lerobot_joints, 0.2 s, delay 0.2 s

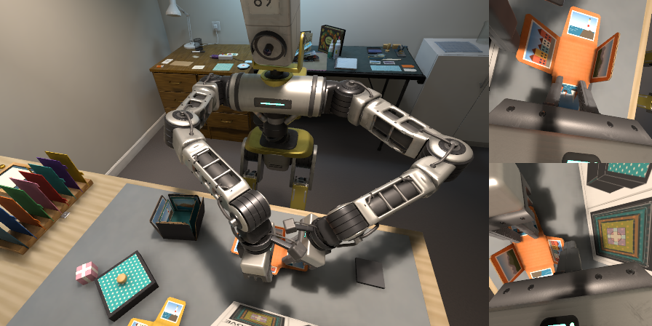R joints 98 -3 -103 53 105 -72 -36, 553 69 75, 12 18 -98, 99 0 13, 0. L joints 85 46 -92 96 107 -62 -46, 467 109 33, 0 -50 -86, -100 1 0, 30. Torso joints 371. Base. Camera 771 114 634, -70 -24 -68, -26 96 -7
{"right_j1.pos": 98.3, "right_j2.pos": -2.8, "right_j3.pos": -103.5, "right_j4.pos": 53.1, "right_j5.pos": 105.1, "right_j6.pos": -71.7, "right_j7.pos": -36.3, "right_grip.pos": 0, "left_j1.pos": 84.5, "left_j2.pos": 45.9, "left_j3.pos": -92.1, "left_j4.pos": 96.1, "left_j5.pos": 106.9, "left_j6.pos": -62.1, "left_j7.pos": -46.4, "left_grip.pos": 27, "t1.pos": 371.1, "forward.pos": 0.0, "left.pos": 0.0, "turn_left.pos": 0.0}

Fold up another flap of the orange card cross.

{"right_j1.pos": 99.9, "right_j2.pos": 0.3, "right_j3.pos": -102.9, "right_j4.pos": 61.7, "right_j5.pos": 110.2, "right_j6.pos": -74.8, "right_j7.pos": -31.1, "right_grip.pos": 0, "left_j1.pos": 84.4, "left_j2.pos": 45.8, "left_j3.pos": -92.3, "left_j4.pos": 95.9, "left_j5.pos": 106.8, "left_j6.pos": -62.1, "left_j7.pos": -46.4, "left_grip.pos": 27, "t1.pos": 369.5, "forward.pos": -0.2, "left.pos": 0.0, "turn_left.pos": 0.0}
